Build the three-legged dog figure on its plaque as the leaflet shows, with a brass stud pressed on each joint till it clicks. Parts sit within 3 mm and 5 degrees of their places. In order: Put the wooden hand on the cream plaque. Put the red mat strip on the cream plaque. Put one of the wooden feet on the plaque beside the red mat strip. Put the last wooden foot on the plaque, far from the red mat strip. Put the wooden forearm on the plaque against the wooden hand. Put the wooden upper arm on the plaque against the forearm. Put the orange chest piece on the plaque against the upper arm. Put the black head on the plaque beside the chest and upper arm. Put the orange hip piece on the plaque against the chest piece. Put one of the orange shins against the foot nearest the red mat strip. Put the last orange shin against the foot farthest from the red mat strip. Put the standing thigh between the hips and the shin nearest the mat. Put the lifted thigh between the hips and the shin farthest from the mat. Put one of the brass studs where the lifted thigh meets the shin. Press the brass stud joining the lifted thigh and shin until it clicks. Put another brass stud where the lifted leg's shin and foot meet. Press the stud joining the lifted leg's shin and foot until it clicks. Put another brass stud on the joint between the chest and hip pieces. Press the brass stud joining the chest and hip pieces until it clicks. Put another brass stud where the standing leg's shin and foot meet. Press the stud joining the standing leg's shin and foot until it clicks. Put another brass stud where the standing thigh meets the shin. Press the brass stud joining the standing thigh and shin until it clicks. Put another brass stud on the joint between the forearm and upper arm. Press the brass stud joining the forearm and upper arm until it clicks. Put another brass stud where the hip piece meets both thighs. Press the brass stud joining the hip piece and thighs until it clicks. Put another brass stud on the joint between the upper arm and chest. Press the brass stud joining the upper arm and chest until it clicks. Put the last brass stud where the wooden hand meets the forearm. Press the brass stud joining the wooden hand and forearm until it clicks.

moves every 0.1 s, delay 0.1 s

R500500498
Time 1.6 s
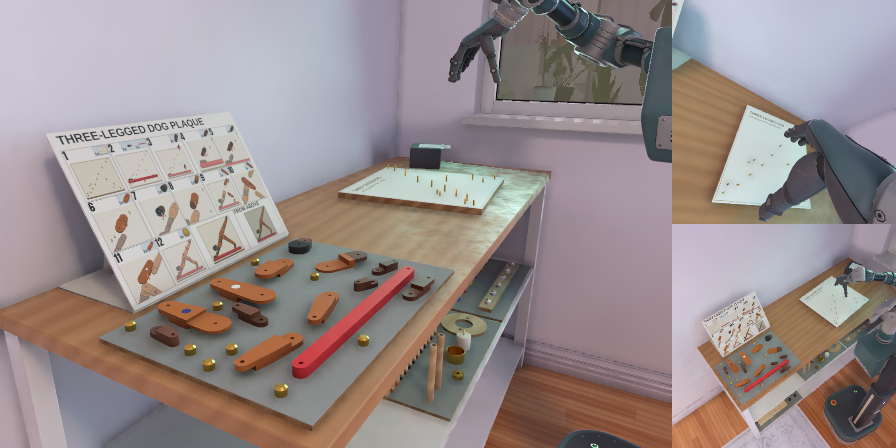C518 R584511568501600499427501568096t515488623i521606624m504606625r487607622l472604602e670488591

B500504504
B498513515
B496527532
B493540548
B491552561
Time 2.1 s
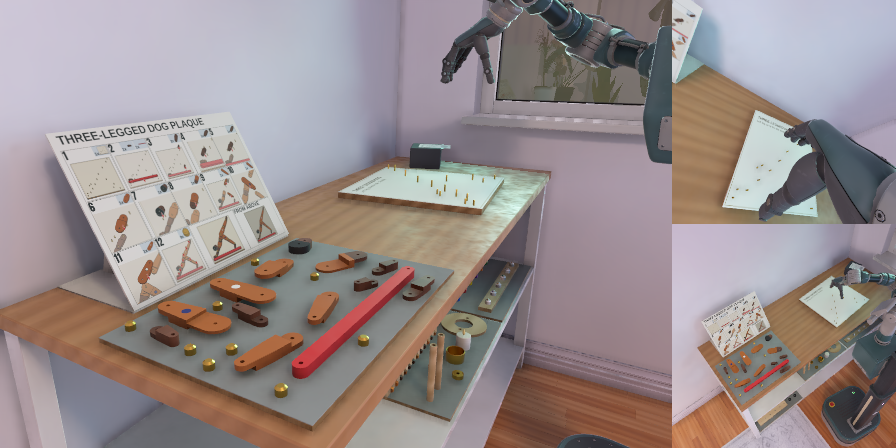C518 R572511554500600499422501562096t515488623i521606624m504606625r487607622l472604602e655488583

R499499497 B489559569
B488564574
B488564576
B488563574
B488558569
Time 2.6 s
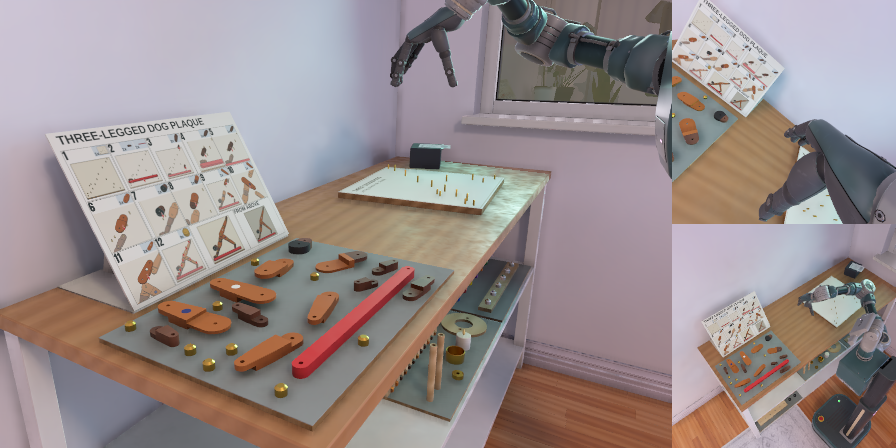C518 R541509500500600499408500540096t515488623i521606624m504606625r487607622l472604602e611488549

B490552560
B495541546
B498527530
B498512514
hold
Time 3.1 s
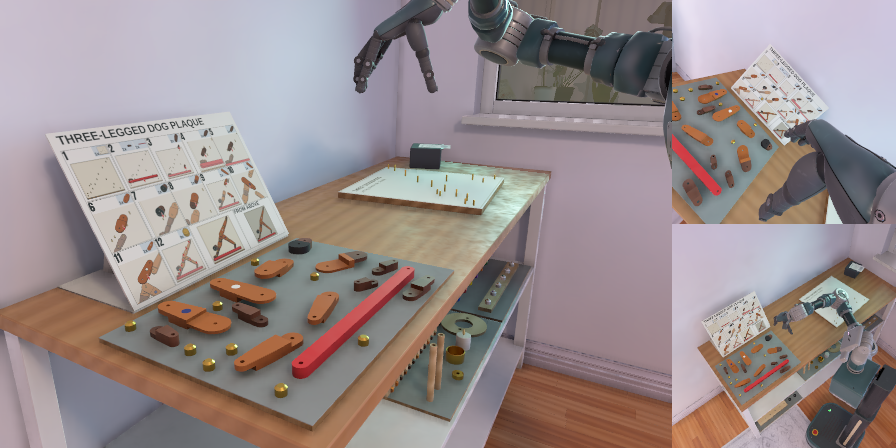C518 R525510461501600501403501526096t515488623i521606624m504606625r487607622l472604602e586486519

hold
hold
hold
hold
hold
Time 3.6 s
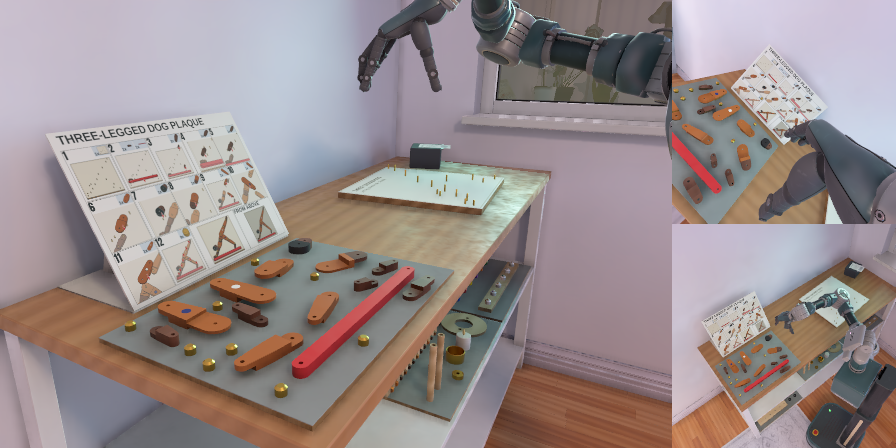C518 R526511464501600500404501526096t515488623i521606624m504606625r487607622l472604602e587486519

hold
hold
hold
hold
R501500497
Ri501500500r500495501
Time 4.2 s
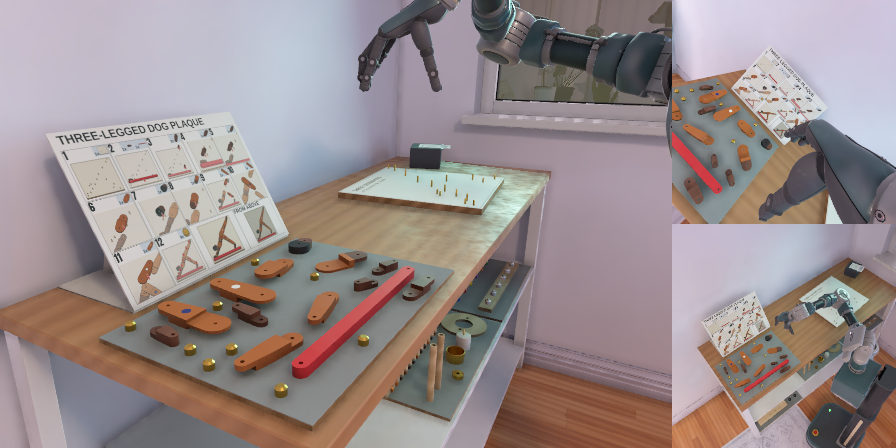C518 R526510464501600500404501526096t515488623i521606624m504606625r487607622l472604602e587486519

R501500498m501500500r500472499l501485506
Ri502500500m502500500r501440477l505454502
Rr502443452l507437477
Rr505469448l506455454
Rr502494470l504484459
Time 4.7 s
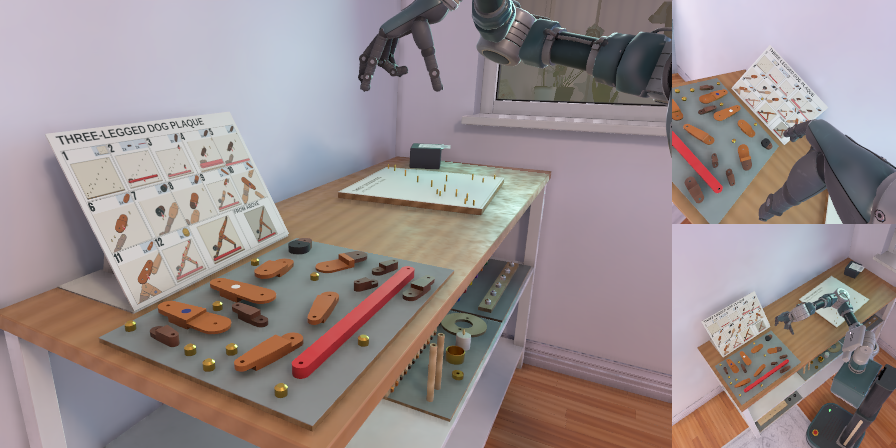C518 R526510463501600500404501526096t515488623i523606624m506606625r490540577l478539581e587486519

Rr500500490l501500481
Rr500500498l500501494
R499505497500501500500t500504501i500493501m500496500r500500498
R496515493500504500500t500510501i500487501m500490500l500500498
R493528488500508500500t500511501i501486501m500488500
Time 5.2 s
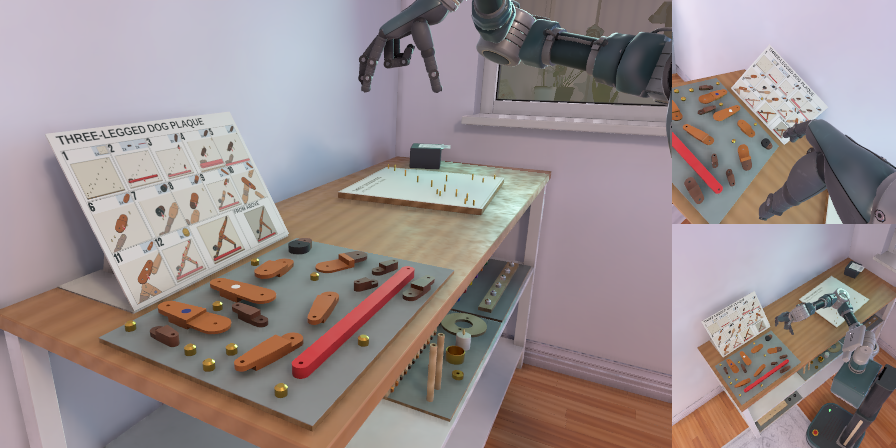C518 R526513463500600500404500529093t515493624i523598626m506602625r490540566l478539560e586487519

R489542484500512500500t500513500i501489500m500488500
R487552481500515500500t500512500i500489500m500488500
R486559479500518500500t500512500i500489500m500488500e492526496
R485562477500519500500t500513500i500489500m500488500
R485563477500519500500t500511500i500488500m500488500
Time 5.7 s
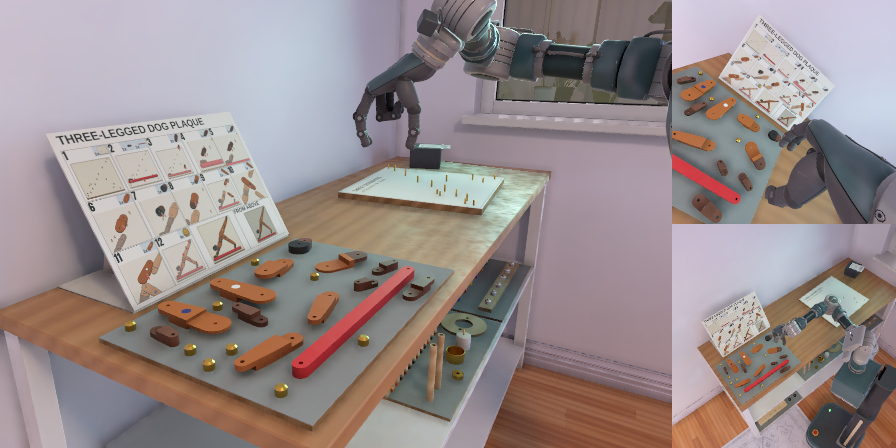C518 R520538454501600500415501553054t515512624i524579626m506582625r490540566l478539560e575498509

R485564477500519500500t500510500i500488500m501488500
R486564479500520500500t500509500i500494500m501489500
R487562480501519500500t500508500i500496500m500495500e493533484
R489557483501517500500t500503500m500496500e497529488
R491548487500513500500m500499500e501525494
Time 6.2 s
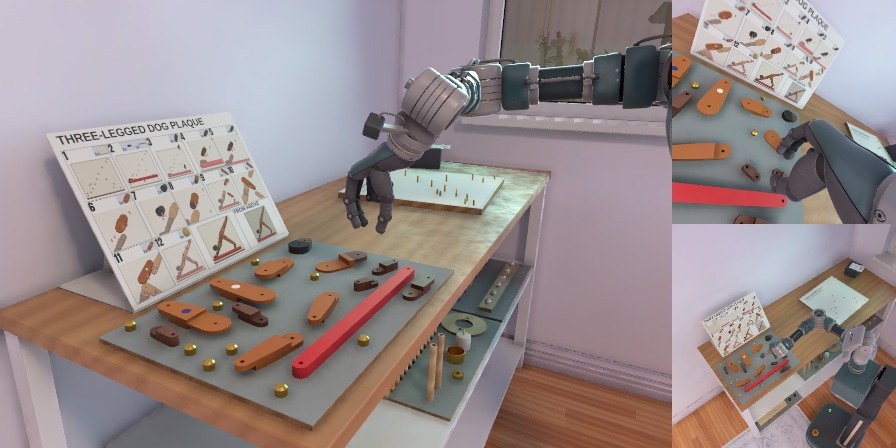C518 R513569444501600500437500578028t515525624i524568626m506568625r490540566l478539560e566515492

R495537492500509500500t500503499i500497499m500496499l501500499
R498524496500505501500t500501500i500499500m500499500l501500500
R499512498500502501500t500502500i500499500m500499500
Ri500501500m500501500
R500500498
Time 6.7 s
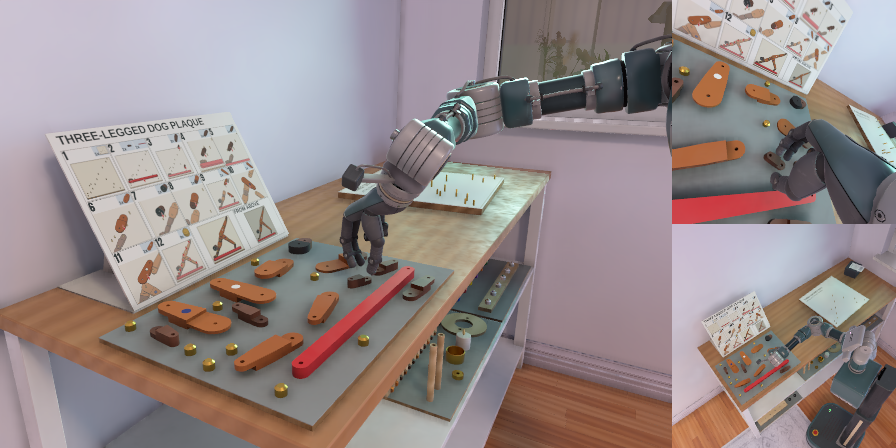C518 R512580442501600500444500583024t515527624i524566625m506566625r490540566l479539560e565522487

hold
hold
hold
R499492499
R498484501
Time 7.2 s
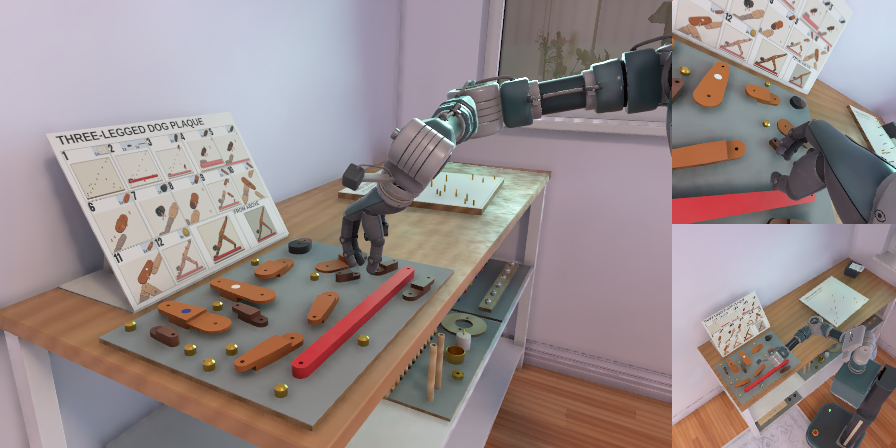C518 R512579442501600500444500583025t515527624i524566625m506566625r490540566l479539560e565522487

R491482510500503500500
R484488519500506500500
R481503522500508500500
R484517517500507500500e508503518
R491523509500505500500
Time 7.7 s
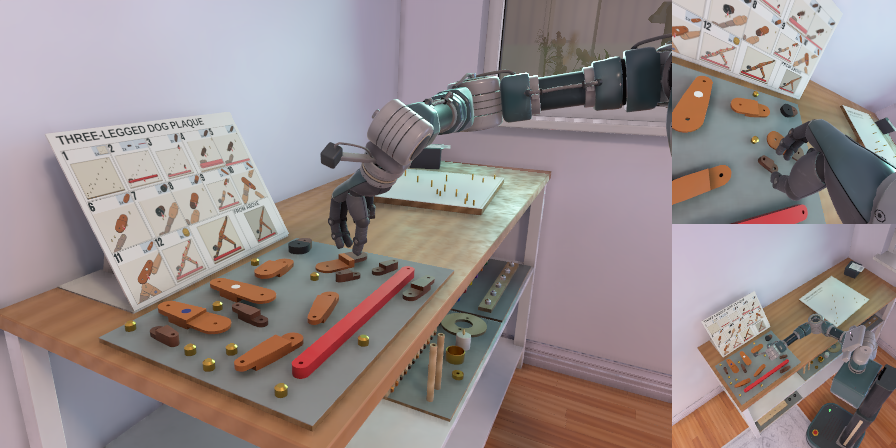C518 R505577451501600500452501588025t515527624i524567625m506566625r490540566l479539560e565520489

R496519503501503500500
R500511499
hold
hold
hold
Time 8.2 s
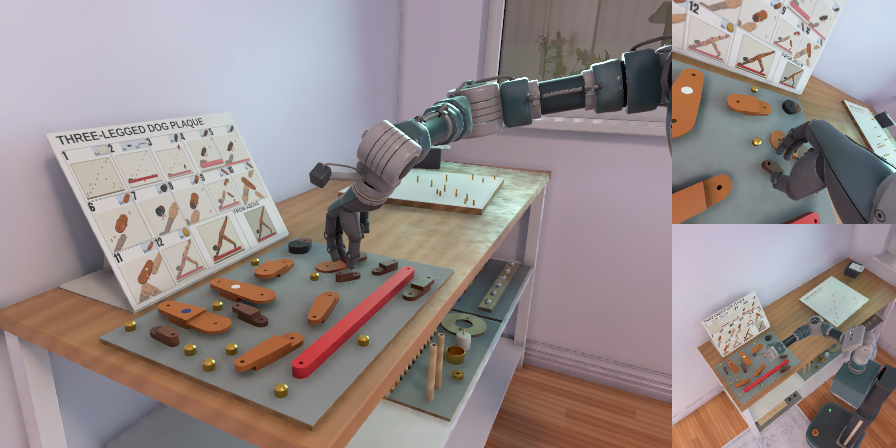C518 R504582451501600500454500589025t515527624i524567625m506566625r490540566l479539560e565522488

hold
hold
R499502498
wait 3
R500508499
R500514499
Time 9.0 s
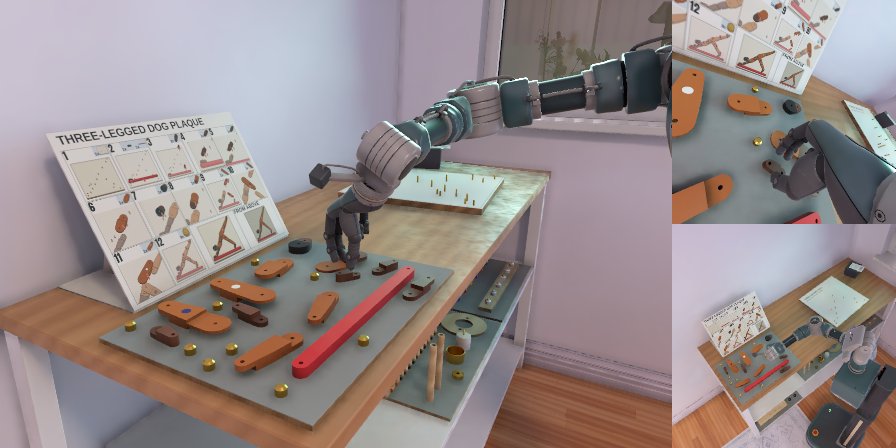C518 R504583451501600500454500589025t515527624i524567625m506566625r490540566l479539560e565522487

R500517499
R500514499
R500509499
hold
hold
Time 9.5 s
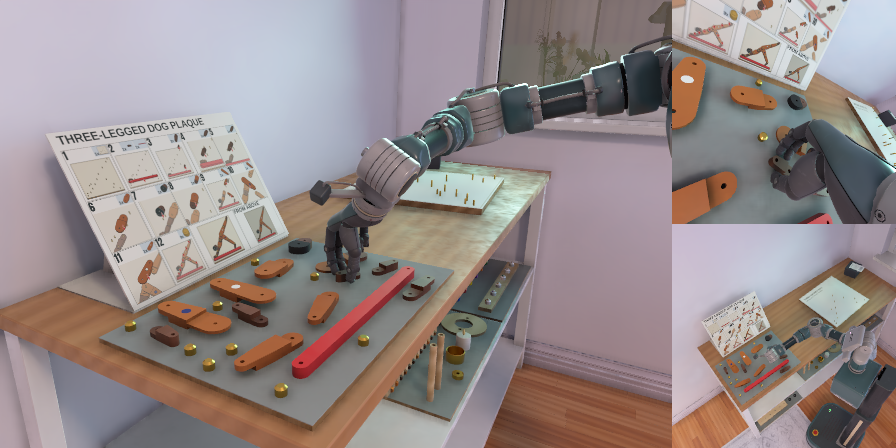C518 R504588451501600500454500589025t515527624i524567625m506566625r490540566l479539560e566525487

R500501499
Rt500502500i500498500m500498500
Rt500505500i500496500m500496500
Ri500496500m500496500
Rt500504500i500495500m500495500
Rt500504500i500495500m500495500
Rt500504500i500495500m500495500
